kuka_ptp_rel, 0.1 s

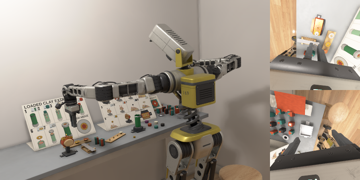R joints 128 79 -124 124 -82 89 -80, 341 -330 195, 0 0 -100, -84 -54 0, 110. L joints 71 97 -73 82 93 -89 -100, 309 612 165, 0 -1 -100, 100 8 0, 16. Torso joints 465. Base. Camera -1178 1025 645, 85 -48 -20, -50 -86 -8

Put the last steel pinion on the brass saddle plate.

L: PTP_REL {A1 -0.11, A2 -1.67, A3 0.63, A4 -5.69, A5 -0.62, A6 -0.60, A7 -3.56}
L: GRIP(0.2)
